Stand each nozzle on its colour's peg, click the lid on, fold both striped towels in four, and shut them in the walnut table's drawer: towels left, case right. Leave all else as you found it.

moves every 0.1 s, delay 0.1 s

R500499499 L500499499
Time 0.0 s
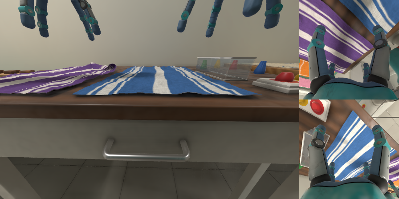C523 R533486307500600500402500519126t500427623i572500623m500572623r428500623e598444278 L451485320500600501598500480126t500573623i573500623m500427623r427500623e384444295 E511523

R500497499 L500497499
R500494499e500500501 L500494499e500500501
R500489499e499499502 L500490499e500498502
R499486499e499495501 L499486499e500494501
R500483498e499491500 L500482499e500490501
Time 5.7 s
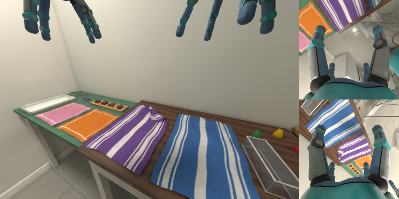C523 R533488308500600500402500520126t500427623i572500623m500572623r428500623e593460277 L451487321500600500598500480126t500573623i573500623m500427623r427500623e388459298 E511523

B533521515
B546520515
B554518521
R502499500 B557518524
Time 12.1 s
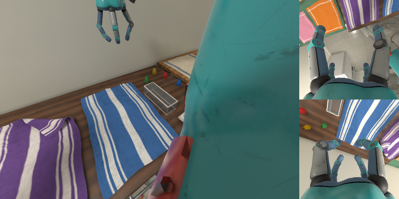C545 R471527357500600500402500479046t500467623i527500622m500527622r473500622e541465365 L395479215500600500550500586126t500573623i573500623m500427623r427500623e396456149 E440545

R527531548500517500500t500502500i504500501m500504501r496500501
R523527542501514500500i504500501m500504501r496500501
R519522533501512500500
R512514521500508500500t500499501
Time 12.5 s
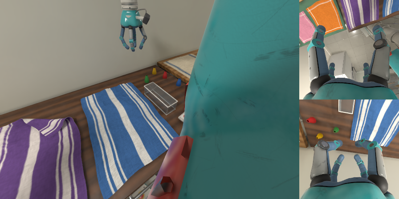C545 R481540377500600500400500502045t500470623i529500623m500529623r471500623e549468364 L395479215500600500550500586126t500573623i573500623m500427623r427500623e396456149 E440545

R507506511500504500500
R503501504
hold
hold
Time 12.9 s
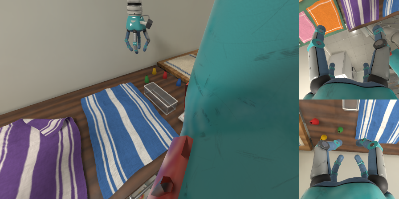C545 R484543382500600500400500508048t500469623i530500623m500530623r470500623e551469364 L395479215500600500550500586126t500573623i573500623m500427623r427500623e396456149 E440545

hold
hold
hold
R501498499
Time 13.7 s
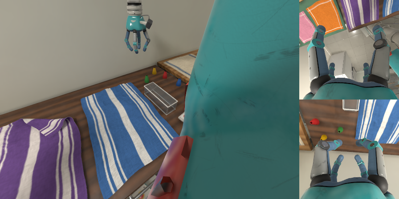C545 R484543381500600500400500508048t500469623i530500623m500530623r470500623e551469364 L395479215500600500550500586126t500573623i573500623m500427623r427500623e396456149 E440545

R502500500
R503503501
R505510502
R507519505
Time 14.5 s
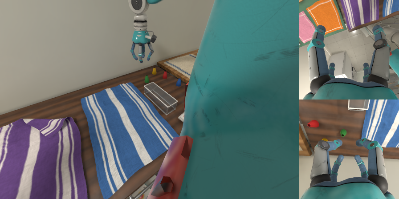C545 R490558385500600500400500509048t500469623i530500623m500530623r470500623e552474364 L395479215500600500550500586126t500573623i573500623m500427623r427500623e396456149 E440545

R512538508
R509530506
R505520503
R503511501
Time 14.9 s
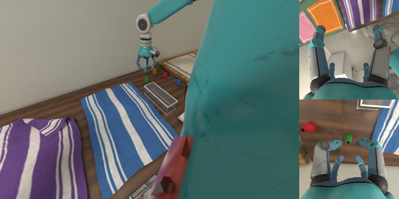C545 R494574389500600500400500508048t500469623i530500623m500530623r470500623e550483363 L395479215500600500550500586126t500573623i573500623m500427623r427500623e396456149 E440545

R501504500
hold
hold
hold
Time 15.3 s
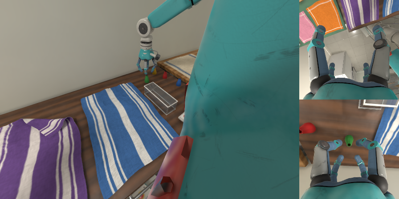C545 R494576389500600500400500508048t500469623i530500623m500530623r470500623e550486362 L395479215500600500550500586126t500573623i573500623m500427623r427500623e396456149 E440545

R501501499t500503499i496500499m500496499r504500499
R501506499t500507498i491500498m500491498r509500498
R501515499t500503499i497500499m500497499r503500499e493508499
R502522500t500499501i502500501m500502501r498500501
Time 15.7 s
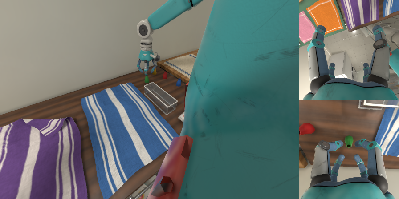C545 R494578389500600500400500508039t500473622i525500622m500526622r474500622e549486362 L395479215500600500550500586126t500573623i573500623m500427623r427500623e396456149 E440545

R501524500t500497501
R501523499i503500501r497500501
R501516499
R501508499
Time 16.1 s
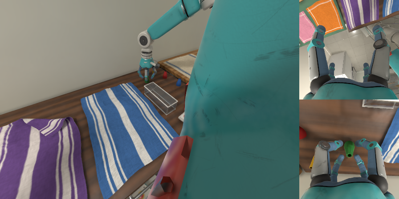C545 R495589389500600500400500508044t500471623i529500623m500529623r471500623e546492361 L395479215500600500550500586126t500573623i573500623m500427623r427500623e396456149 E440545

R500502500
hold
hold
hold
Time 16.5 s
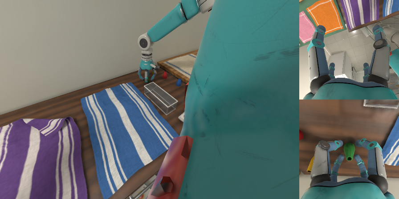C545 R494590389500600500400500508044t500471623i529500623m500529623r471500623e545494360 L395479215500600500550500586126t500573623i573500623m500427623r427500623e396456149 E440545

R501499500
R501501500
R501503499
R500503499
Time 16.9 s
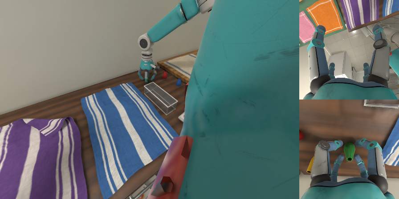C545 R494591389500600500400500508044t500471623i529500623m500529623r471500623e545495360 L395479215500600500550500586126t500573623i573500623m500427623r427500623e396456149 E440545

R500503500
R501503500
R501503499
R501502499
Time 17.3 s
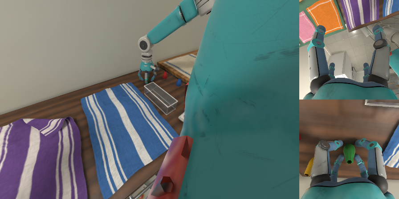C545 R494593389500600500400500508044t500471623i529500623m500529623r471500623e544496360 L395479215500600500550500586126t500573623i573500623m500427623r427500623e396456149 E440545

R501502499
R501503500
R500503500
R501498499
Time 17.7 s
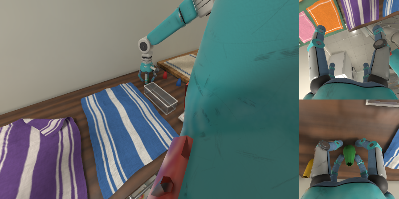C545 R494594389500600500400500508044t500471623i529500623m500528623r472500623e544497359 L395479215500600500550500586126t500573623i573500623m500427623r427500623e396456149 E440545

Rm500501500
hold
hold
hold
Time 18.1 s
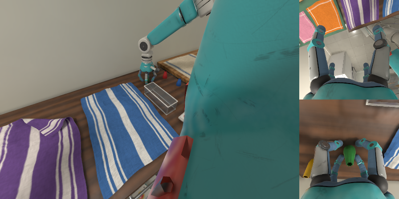C545 R495594389500600500400500508045t500471623i529500623m500529623r471500623e544497359 L395479215500600500550500586126t500573623i573500623m500427623r427500623e396456149 E440545

R500499500
hold
hold
R500499501t500505500i495500500m500495500r505500500
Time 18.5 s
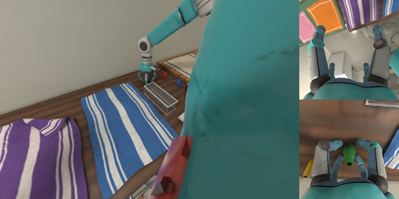C545 R494594389500600500400500508045t500471623i529500623m500529623r471500623e544497359 L395479215500600500550500586126t500573623i573500623m500427623r427500623e396456149 E440545

R499498502
R499498502t500505500i495500500m500495500r505500500
Rt500505500i495500500m500495500r505500500
Rt500505500i495500500m500495500r505500500
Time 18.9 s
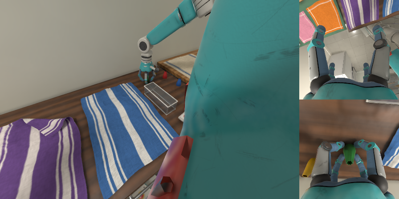C545 R494594390500600500400500508035t500476623i524500623m500525623r476500623e543497359 L395479215500600500550500586126t500573623i573500623m500427623r427500623e396456149 E440545

Rt500505500i495500500m500495500r505500500
Rt500505500i495500500m500495500r505500500
Rt500501500i498500500m500499500r501500500
Rt500504498i493500497m500494497r506500497
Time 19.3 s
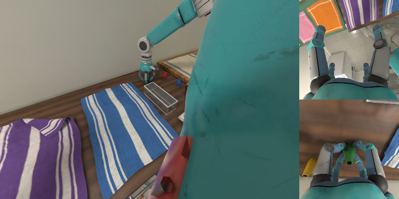C545 R494594390500600500400500508027t500480624i521500624m500521624r479500624e543497359 L395479215500600500550500586126t500573623i573500623m500427623r427500623e396456149 E440545

Rt500507496i488500494m500489494r511500494
Ri489500495m500489495r511500495
Rm500491496
hold
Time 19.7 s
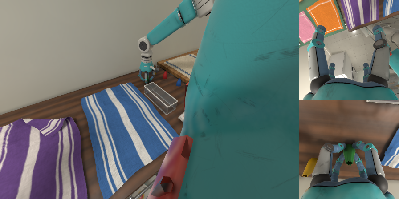C545 R494594390500600500400500508025t500481623i520500623m500520623r480500623e543497359 L395479215500600500550500586126t500573623i573500623m500427623r427500623e396456149 E440545

hold
R500496499
R500492499
R500482500
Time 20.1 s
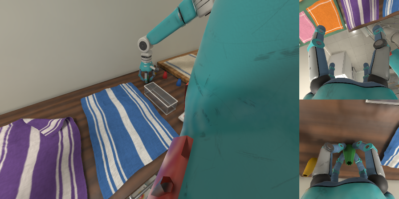C545 R494593390500600500400500508025t500481623i520500623m500520623r480500623e543497359 L395479215500600500550500586126t500573623i573500623m500427623r427500623e396456149 E440545

R501473500
R502465498
R505463494
R513468487
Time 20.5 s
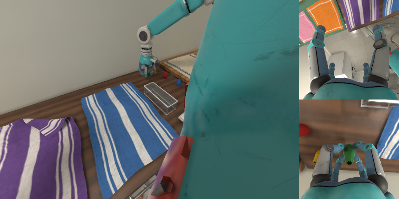C545 R494581389500600500400500508025t500481623i520500623m500520623r480500623e548490361 L395479215500600500550500586126t500573623i573500623m500427623r427500623e396456149 E440545

R521477479
R529487471
R535494465
R539497461
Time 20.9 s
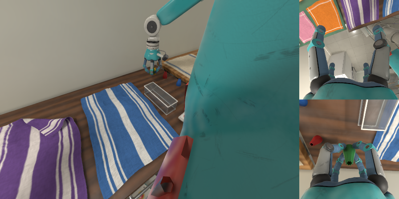C545 R504573379500600500400500508025t500481623i520500623m500520623r480500623e559479362 L395479215500600500550500586126t500573623i573500623m500427623r427500623e396456149 E440545

R539498460
R539499460
R539499460
R539499460
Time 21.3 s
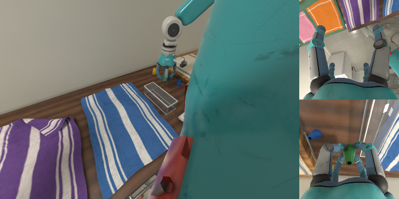C545 R521573362500600500400500508025t500481623i520500623m500520623r480500623e571470360 L395479215500600500550500586126t500573623i573500623m500427623r427500623e396456149 E440545

R539499460
R539499461
R539499461
R538499461
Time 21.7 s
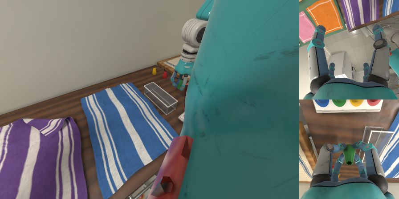C545 R538573345500600500400500508025t500481623i520500623m500520623r480500623e578462356 L395479215500600500550500586126t500573623i573500623m500427623r427500623e396456149 E440545

R537501462
R533505467500501500500
R526510474
R516514483e502517500
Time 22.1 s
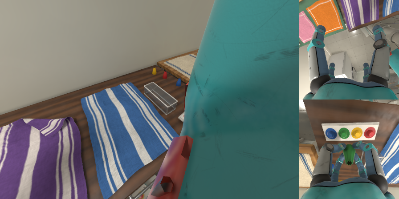C545 R553575330500600500400500509025t500481623i520500623m500520623r480500623e583460353 L395479215500600500550500586126t500573623i573500623m500427623r427500623e396456149 E440545

R509515491
R503511497
R502507499
hold
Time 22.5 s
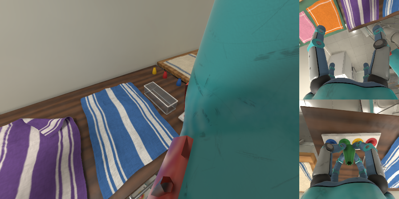C545 R556580326500600500400500509025t500481623i520500623m500520623r480500623e584466353 L395479215500600500550500586126t500573623i573500623m500427623r427500623e396456149 E440545

hold
hold
hold
R500499501
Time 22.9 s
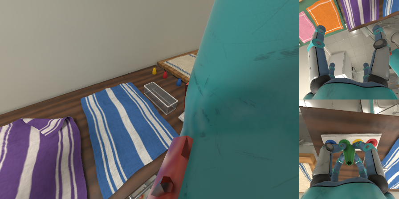C545 R556581326500600500400500509025t500481623i520500623m500520623r480500623e584467353 L395479215500600500550500586126t500573623i573500623m500427623r427500623e396456149 E440545

hold
hold
hold
R500496501
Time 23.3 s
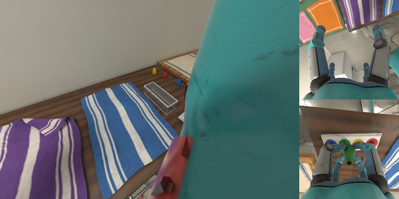C545 R556581327500600499400500509025t500481623i520500623m500520623r480500623e584467353 L395479215500600500550500586126t500573623i573500623m500427623r427500623e396456149 E440545

R501494501
R503491503501499500500
R504491506
R505498508500498500500
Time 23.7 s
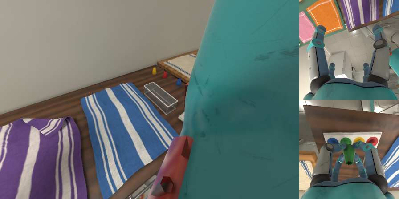C545 R557578328500600500400500508025t500481623i520500623m500520623r480500623e584464353 L395479215500600500550500586126t500573623i573500623m500427623r427500623e396456149 E440545

R505505508
R503507504500499500500
R502506501
R501503500
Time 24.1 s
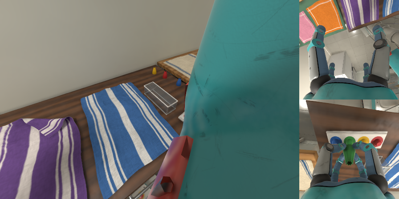C545 R558580330500600500400500506025t500481623i520500623m500520623r480500623e584463353 L395479215500600500550500586126t500573623i573500623m500427623r427500623e396456149 E440545

hold
hold
R500500500i489499495m499492497r509499496
R500503499
R500507499
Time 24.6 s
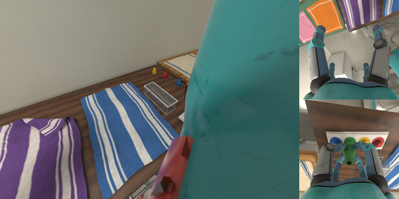C545 R558581331500600500400500506025t500481623i520500623m500520623r480500623e584464353 L395479215500600500550500586126t500573623i573500623m500427623r427500623e396456149 E440545

R501510499
R501511499
R501511499t500505498i492499497m500493498r507499498
R500509499t500502499i497500499m500498499r503500499
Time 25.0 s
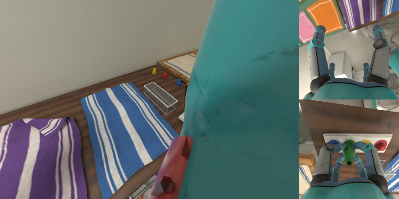C545 R558586330500600500400500506025t500481623i520500623m500520623r480500623e584469353 L395479215500600500550500586126t500573623i573500623m500427623r427500623e396456149 E440545

R500506499t500499500i501500500m500501500r499500500
R501503500t500498500i502500500m500502500r498500500
Rt500497500i503500500m500503500r497500500
Rt500496500i504500500m500504500r496500500
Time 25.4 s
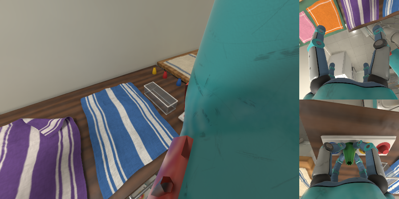C545 R558589330500600500400500506029t500479623i522500623m500522623r478500623e584472353 L395479215500600500550500586126t500573623i573500623m500427623r427500623e396456149 E440545

Rt500495500i505500500m500504500r495500500
Rt500496500
Rm500502500
hold
Rt500499500m500501500
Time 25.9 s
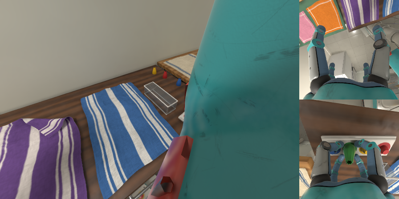C545 R558589330500600500400500506039t500473623i527500623m500526623r473500623e584472353 L395479215500600500550500586126t500573623i573500623m500427623r427500623e396456149 E440545

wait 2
R500496500
R500492500
R500483500
R500475502
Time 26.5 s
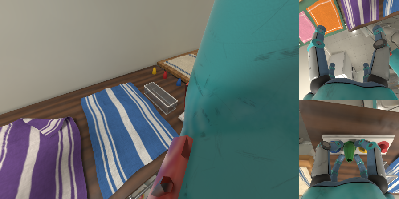C545 R558586330500600500400500506040t500473623i527500623m500527623r473500623e584471353 L395479215500600500550500586126t500573623i573500623m500427623r427500623e396456149 E440545

R498470508499501500500
R496471515t500496500i504500500m500504500r496500500
R493478528
R490487538t500497500
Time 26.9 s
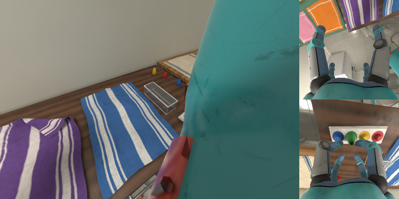C545 R557575335500600499400501507044t500471623i528500623m500528623r472500623e583458353 L395479215500600500550500586126t500573623i573500623m500427623r427500623e396456149 E440545

R487494547
R485498551
R484499553
R485500552
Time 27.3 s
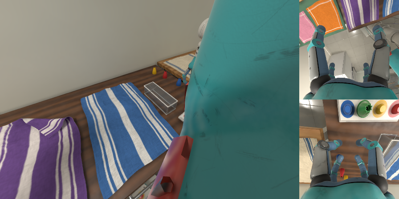C545 R551573356500600500400500508048t500469623i531500623m500531623r469500623e581454353 L395479215500600500550500586126t500573623i573500623m500427623r427500623e396456149 E440545

R487502548
R488504542500499500500
R491507531
R494508520
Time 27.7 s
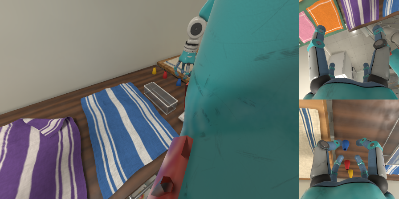C545 R545574376500600500400500507048t500469623i531500623m500531623r469500623e578459356 L395479215500600500550500586126t500573623i573500623m500427623r427500623e396456149 E440545

R498507510
R500504504
hold
hold
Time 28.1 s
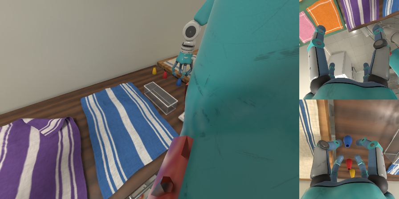C545 R544577380500600500400500507048t500469623i531500623m500531623r469500623e577464357 L395479215500600500550500586126t500573623i573500623m500427623r427500623e396456149 E440545

hold
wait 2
R501499499
hold
hold
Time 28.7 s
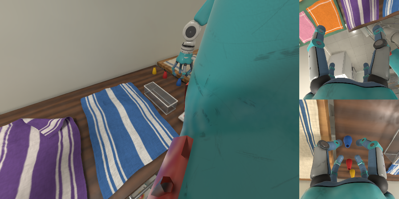C545 R544577380500600500400500507048t500469623i531500623m500531623r469500623e577464357 L395479215500600500550500586126t500573623i573500623m500427623r427500623e396456149 E440545

hold
R501502500t500501500i497500499m500498499r502500499
R501506501t500505499i492500498m500492498r508500498
R502513502500500501500t500501500i498500500m500499500r501500500
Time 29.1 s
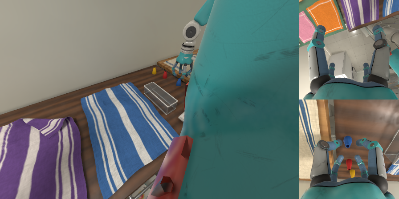C545 R544578380500600500400500507047t500469623i530500623m500530623r470500623e577464357 L395479215500600500550500586126t500573623i573500623m500427623r427500623e396456149 E440545

R502520503t500504499i494500499m500494499r506500499
R502525502t500501501i501500501m500501501r499500501
R501525501t500502499i496500499m500497499r503500499
R500520500t500500501i502500501m500502501r498500501
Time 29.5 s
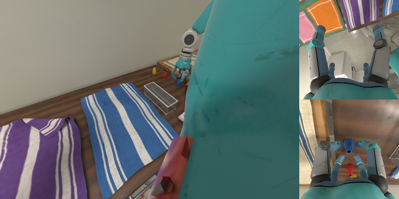C545 R545586381499600500400499507039t500473622i525500622m500525622r474500622e575472358 L395479215500600500550500586126t500573623i573500623m500427623r427500623e396456149 E440545

R500515499
R501508499t500499501
hold
Ri501500500
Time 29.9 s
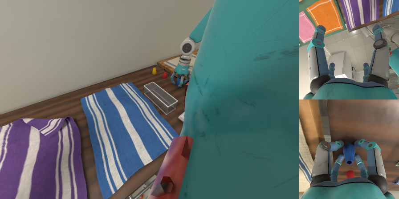C545 R544593381499600500400499507040t500473623i526500623m500527623r473500623e574478358 L395479215500600500550500586126t500573623i573500623m500427623r427500623e396456149 E440545

Rt500505500i495500500m500496500r504500500
R500499500m500495500r505500500
Rt500506500i494500500m500495500r505500500
Rt500506500i494500500m500495500r505500500
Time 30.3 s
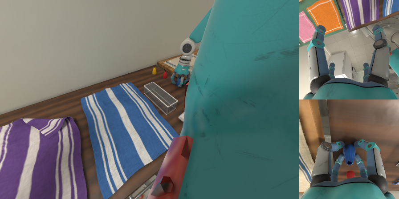C545 R545593381499600500400499507035t500476623i524500623m500525623r475500623e574478358 L395479215500600500550500586126t500573623i573500623m500427623r427500623e396456149 E440545

Rt500506500i494500500m500495500r505500500
Rt500506500i494500500m500495500r505500500
Rt500503499i496500499m500497499r503500499
Rt500506497i491500496m500491496r508500496
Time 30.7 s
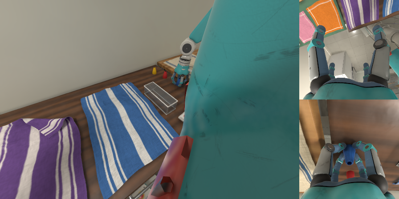C545 R544593381499600500400499507027t500481624i520500624m500521624r479500624e574478358 L395479215500600500550500586126t500573623i573500623m500427623r427500623e396456149 E440545

Rt500508495i488500493m500488494r511500494
Ri489500494m500489495r510500495
hold
Rt500507497
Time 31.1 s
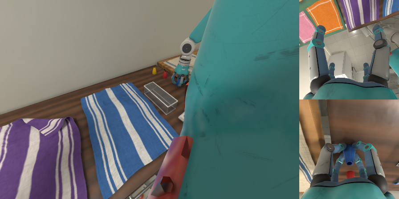C545 R544593381499600500400499507025t500482623i519500623m500520623r480500623e574478358 L395479215500600500550500586126t500573623i573500623m500427623r427500623e396456149 E440545

hold
hold
hold
hold
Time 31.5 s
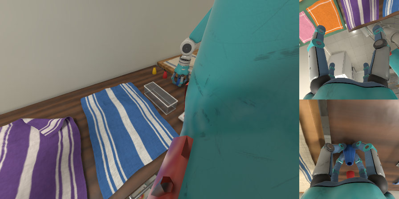C545 R544593381499600500400499507025t500482623i519500623m500520623r480500623e574478358 L395479215500600500550500586126t500573623i573500623m500427623r427500623e396456149 E440545

R501496500
R501492500
R500482500
R500472499
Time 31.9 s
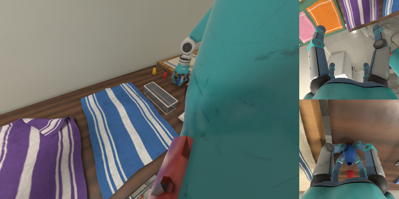C545 R545592381500600500400500507025t500482623i519500623m500520623r480500623e574477358 L395479215500600500550500586126t500573623i573500623m500427623r427500623e396456149 E440545

R502464498
R504462493
R509469482
R515479471
